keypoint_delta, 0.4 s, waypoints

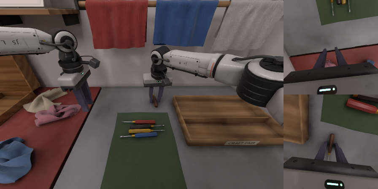R 72 396 478, 0 99 16, -100 1 -8, 34. L -234 330 362, 0 100 0, 0 0 -100, 36. Base. Camera 412, 0 60 80, 100 0 0

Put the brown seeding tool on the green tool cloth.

R499500501495501497508501499 L500500500 B500500500
